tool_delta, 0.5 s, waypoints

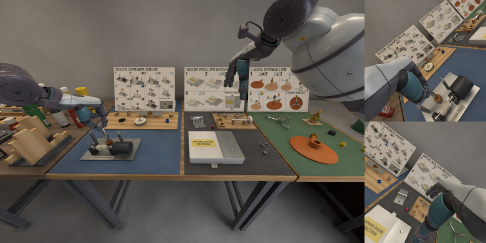R 213 170 484, 0 100 0, -8 0 100, 119, tips 21 -14 152, 30 130 154, 6 130 155. L -346 305 416, 4 100 8, -36 9 -93, 0, tips 21 -45 153, 24 -70 155, 9 -56 78. Base. Head -5 34. Camera 430, 0 57 82, 100 0 0

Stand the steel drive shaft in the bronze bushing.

R500500500t500500500 L500501512t503485495i503515495m500500500 B500500500 E499500
